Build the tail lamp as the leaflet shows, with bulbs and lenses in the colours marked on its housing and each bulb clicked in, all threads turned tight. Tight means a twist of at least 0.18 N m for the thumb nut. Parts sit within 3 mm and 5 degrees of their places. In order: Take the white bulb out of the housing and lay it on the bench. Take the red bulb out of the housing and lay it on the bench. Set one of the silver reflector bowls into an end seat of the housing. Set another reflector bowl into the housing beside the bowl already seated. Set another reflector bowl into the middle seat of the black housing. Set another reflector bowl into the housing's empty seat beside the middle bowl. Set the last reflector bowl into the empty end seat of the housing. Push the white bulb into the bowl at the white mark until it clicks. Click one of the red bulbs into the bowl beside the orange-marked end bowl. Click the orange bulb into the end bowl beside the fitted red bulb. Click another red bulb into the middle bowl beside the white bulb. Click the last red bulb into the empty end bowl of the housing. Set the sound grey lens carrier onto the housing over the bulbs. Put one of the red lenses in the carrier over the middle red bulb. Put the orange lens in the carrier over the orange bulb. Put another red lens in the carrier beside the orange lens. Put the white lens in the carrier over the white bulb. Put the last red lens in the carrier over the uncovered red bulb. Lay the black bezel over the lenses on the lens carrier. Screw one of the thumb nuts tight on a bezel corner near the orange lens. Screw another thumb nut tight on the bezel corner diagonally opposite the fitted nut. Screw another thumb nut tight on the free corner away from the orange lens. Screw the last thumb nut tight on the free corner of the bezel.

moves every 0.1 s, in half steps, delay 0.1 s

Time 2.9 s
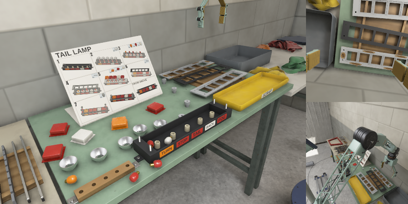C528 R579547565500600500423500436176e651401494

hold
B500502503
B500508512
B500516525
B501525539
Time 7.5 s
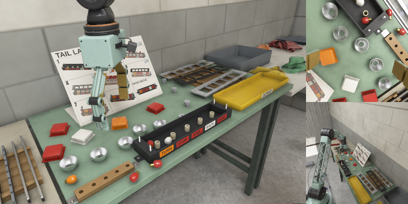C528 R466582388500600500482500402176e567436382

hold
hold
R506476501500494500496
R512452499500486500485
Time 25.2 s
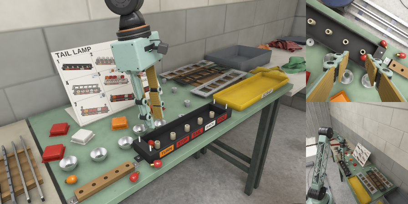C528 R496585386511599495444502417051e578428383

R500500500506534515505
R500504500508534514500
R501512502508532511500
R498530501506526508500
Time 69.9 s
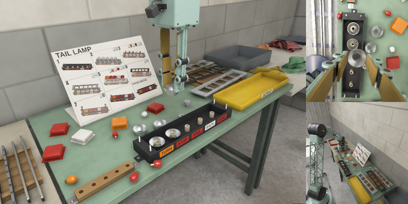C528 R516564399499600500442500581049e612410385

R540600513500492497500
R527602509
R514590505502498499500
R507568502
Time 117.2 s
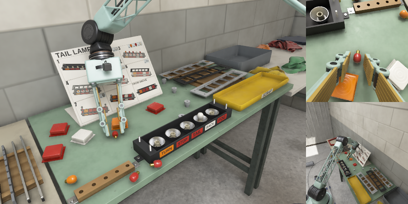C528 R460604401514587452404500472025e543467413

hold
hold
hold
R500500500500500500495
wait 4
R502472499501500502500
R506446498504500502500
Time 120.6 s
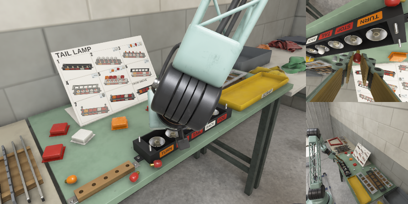C528 R509590387495557582400499495020e568441337

R512528496
R504512499504502499500
hold
hold
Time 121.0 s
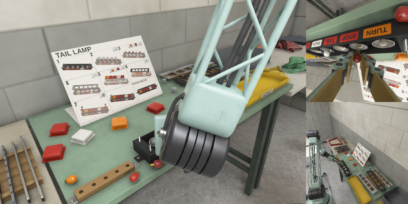C528 R511594386497550587400499497020e563447333

R500510500502500499500
R499520498504500499500
R499524498
R500518500
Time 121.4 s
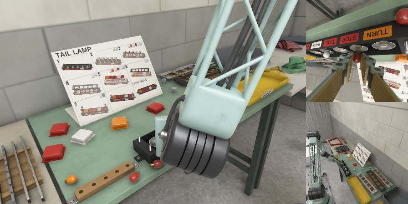C528 R511597386497548587400500497020e561450331

R500510500500500500500
R500504500497500500504
hold
hold
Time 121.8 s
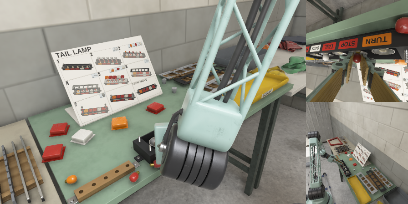C528 R511598386497548588400500497020e560451331

hold
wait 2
R500500500500500500510
R500500500500500500509
hold
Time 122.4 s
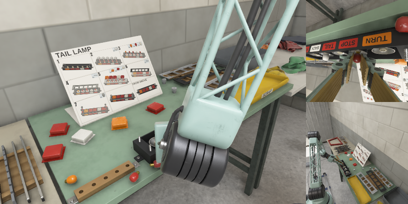C528 R511598386497549587400500497025e560450331

hold
R501500502493500500500
R501498504479500498500
R502494506467500500500
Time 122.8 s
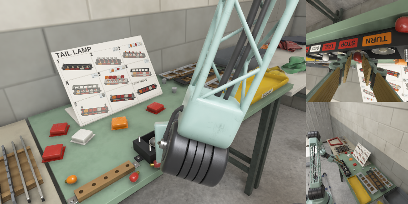C528 R511599386497551586400500497029e562447333

R499494506462500499500
R498496504460500500500
R499498506460500500500
R500498507460500500500
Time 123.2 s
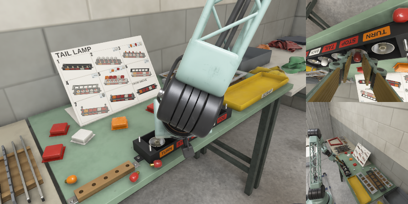C528 R511598387498571570400500497029e572435347

R499498506459500499500
R500498507460500497500
R500500507462500499500
R500502507460500500500
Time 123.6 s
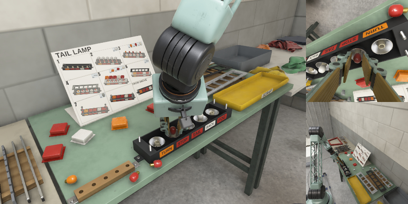C528 R511597388499587549400500497029e581427361

R499502508460500500500
R499502508460500500500
R500502507462500499500
R500500507462500499500
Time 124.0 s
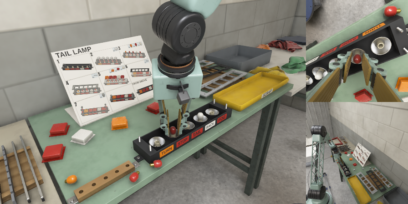C528 R511598390499598521400500497029e586423374

R499502508460500497500
R500502507467500500500
R500502503
hold
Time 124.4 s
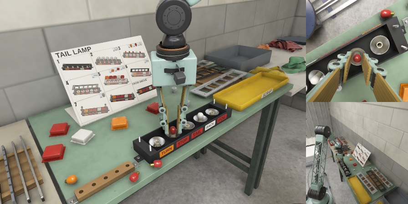C528 R511598391499600501400500497029e587422383

hold
R501502502499502498483
hold
R500502500500500500500
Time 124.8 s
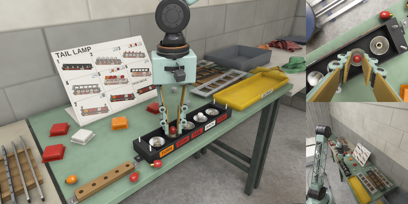C528 R511598391500600500400500497026e586423384

hold
hold
R502500499500500500491
hold
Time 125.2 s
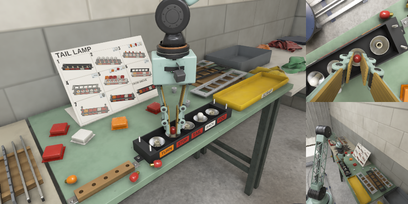C528 R511598391499600500400499497019e586422383

hold
R500506500499500498500
R500510500
R500516500
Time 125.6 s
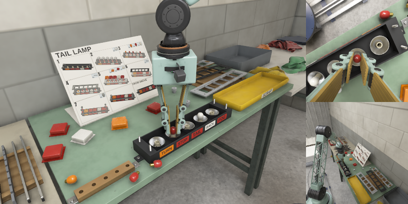C528 R511598391500600500400500497019e586423384

R502520499
R502526499
R502530499
hold
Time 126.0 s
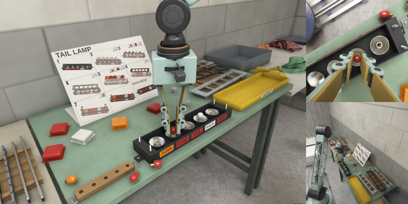C528 R511598391499600500400499497019e586423384

hold
hold
R502516499
R502504499
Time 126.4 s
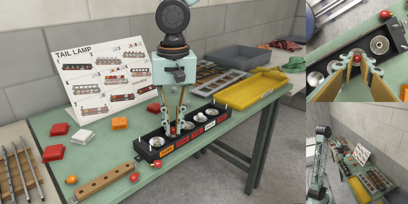C528 R511598391499600500400499497019e586423384

R502500499
R502496499
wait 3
R502496499500500500514
hold
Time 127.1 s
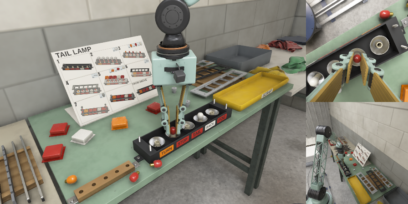C528 R511598391499600500400499497019e586422384

hold
hold
R499486498
R499460498
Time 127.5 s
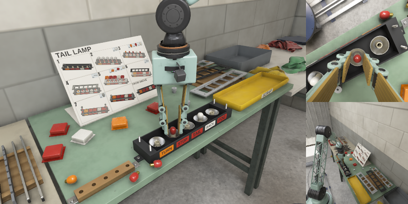C528 R511598391499600500400499497034e587422383

R488444491502492499500
R470446483504480499500
R453466471509470498503
R445482467511466502500
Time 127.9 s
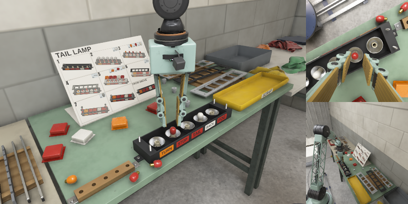C528 R507587389499600502401500488034e591420380

R442498463512464503505
R442502463511462504500
R441502462509462506500
R441500465509464506500
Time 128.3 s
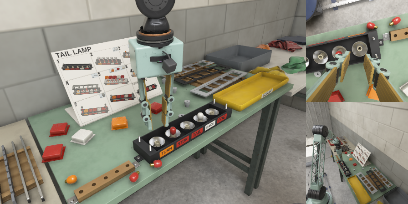C528 R495586381497599510407501463039e585423373

R442502463508464507503
R441500462509462508500
R442498463507462510500
R441500462507462510500
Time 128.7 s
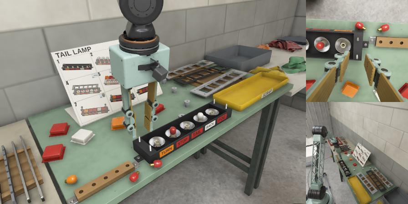C528 R483586373490598515421501439042e581426367

R442502466507464510503
R441500465507464512500
R442500463507462512500
R442500463506462511500
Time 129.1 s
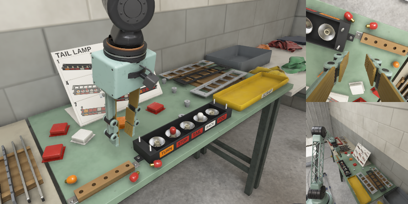C528 R471586366481597516439501421045e577429363

R442500463504462512504
R441500465502464513500
R442498463502464513500
R442500463502462513500
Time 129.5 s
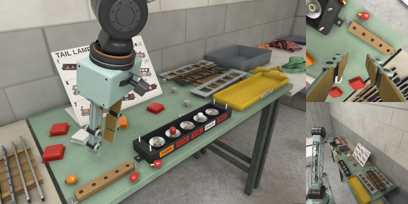C528 R459586358470595513462501407049e574431360

R442504463502462513503
R442512466500462513500
R450526470498468511500
R466542481497478510500
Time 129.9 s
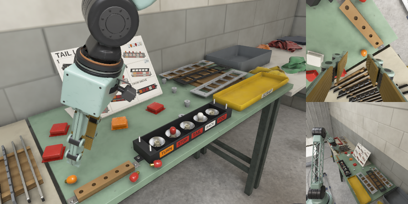C528 R447588350461592505489501401052e569435359

R482542489498488507500
R493524498
hold
hold
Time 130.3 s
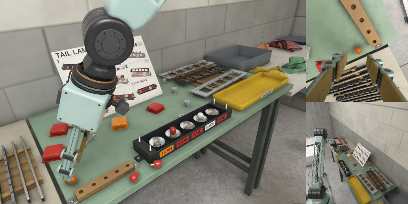C528 R444594348458591502496500400052e566438359

hold
hold
R502522499500500500476
R502542499500500500474
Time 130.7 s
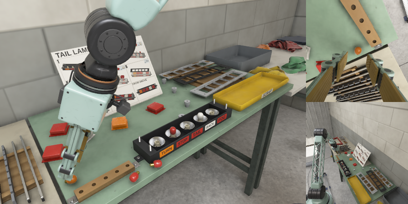C528 R444594348458591501496500400052e565438360

R500552500
R500542500
R500526500
R500516500
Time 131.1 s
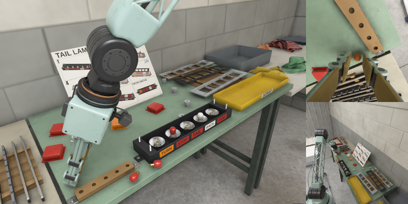C528 R444603348458591502496500400026e561443359

R500504500
hold
hold
R500500500500500500489
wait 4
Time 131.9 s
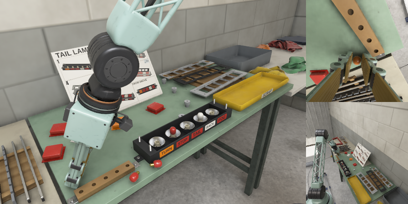C528 R444605348458591501496500400026e560443359

hold
hold
hold
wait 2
R503470500
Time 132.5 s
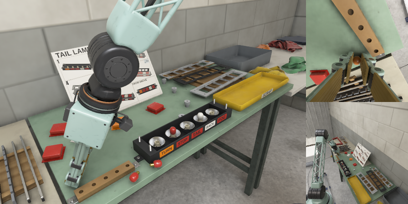C528 R444605348458591501496500400020e560443359

R506442505500500497500
R521422514499500486500
R533432523499500476500
R549450528499500466500
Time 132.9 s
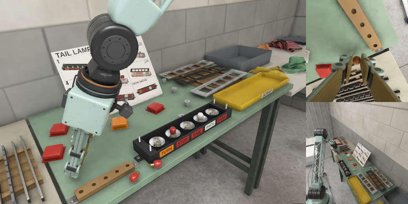C528 R446593350462593502496500400020e567437361

R556468531498500461500
R557490535497500457500
R559498538499500456500
R561502537499500456500
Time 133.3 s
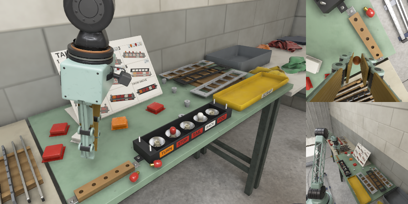C528 R459587358490600500496500400020e565438366

R563502537499500456500
R563504540498500454500
R562504539498500454500
R562504539498500454500
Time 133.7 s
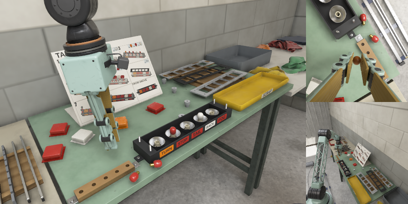C528 R470587365515599499496500400020e558444371

R562502539498500454500
R562502539499500453500
R563504540499500453500
R562504539499498453500
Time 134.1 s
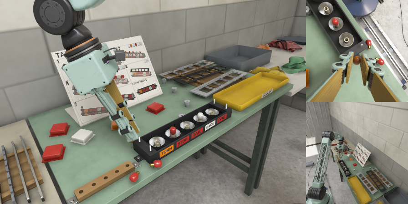C528 R483587373543590498496500400020e548454375

R561508537499498456500
R547522529499500463500
R534536522499500473500
R518532511500500483500
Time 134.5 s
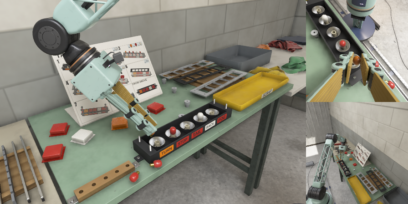C528 R494590380566575497496500400020e539466379

hold
hold
R500500500501498502500
hold
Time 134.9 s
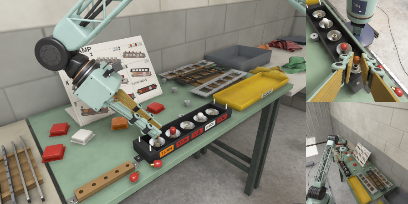C528 R495592380569573497496500400020e537468380

hold
R500510500
R502518499500500503500
R500520500
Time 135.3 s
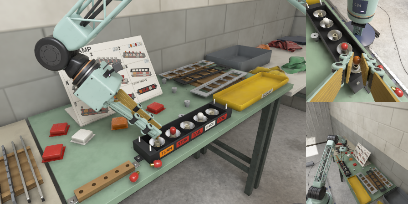C528 R495593381569573498497500400020e537469379

R500514500
R500514500
R500512500
R500508500
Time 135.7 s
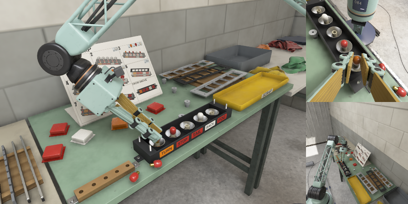C528 R495597380568573498497500400020e536470379

hold
hold
R500500500500500500510
R500500500500500500509
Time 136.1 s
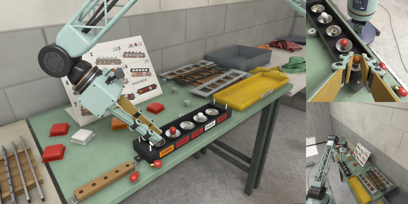C528 R495597380568573498497500400020e536470379

hold
hold
R500500500501500502500
R503500500501500514500
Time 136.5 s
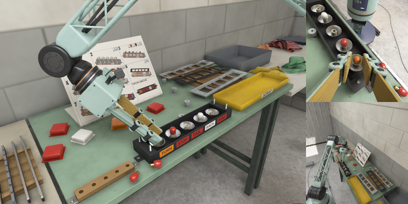C528 R495598381568574498497500400029e536470379

R503498500501500527500
R506494501501500534500
R502498499502500536500
R504498499502500536500
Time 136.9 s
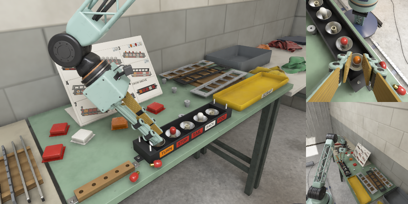C528 R496598381554584498497500400030e547455379

R503498500502500539500
R503498500502500539500
R504498499501500537500
R504500499502500536500
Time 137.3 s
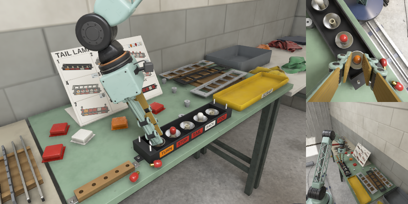C528 R497598380531595499497500400029e563440379

R506500501502500536500
R504500499502500536500
R504500499501500534500
R504500499500500523500
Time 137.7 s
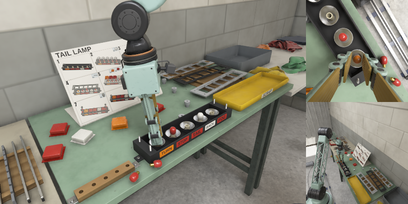C528 R498598381507600500497501400029e576429378

hold
hold
R497500500500500497483
hold
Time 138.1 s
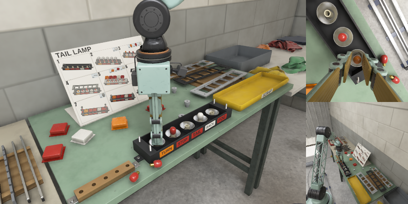C528 R498598380499600500497500400029e579427378

R500502500500500500500
hold
hold
hold
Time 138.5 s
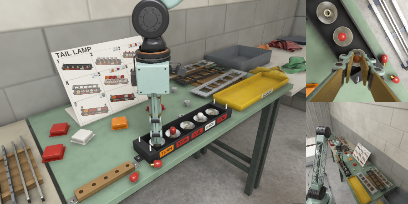C528 R498598380499600500497500400020e579427378

hold
R500500500500500500490
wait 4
R500506500
R500510500
R500516500
R501522502
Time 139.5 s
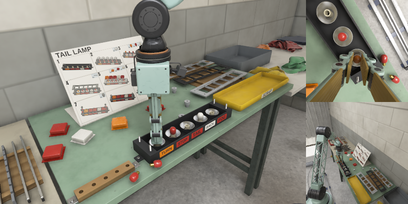C528 R498598380499600500497500400020e579427378

R501526502
R501530502
hold
hold
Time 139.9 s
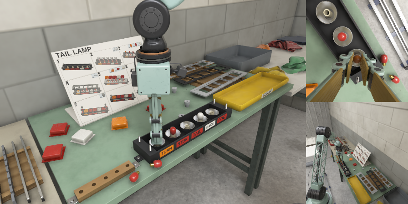C528 R498598380499600500497500400020e578427378

hold
R501516502
R501506502
R501500502
R501498502
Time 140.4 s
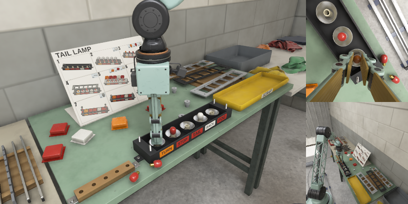C528 R498598380499600500497500400020e579427378

hold
hold
hold
R501496502500500500514
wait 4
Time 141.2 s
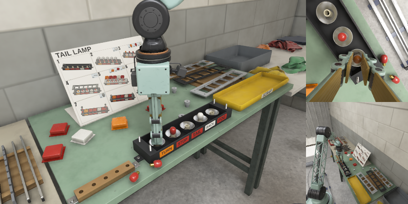C528 R498598381499600500496500400034e579427378

hold
R500488500
R499462498500500497500
R497444492501494494500
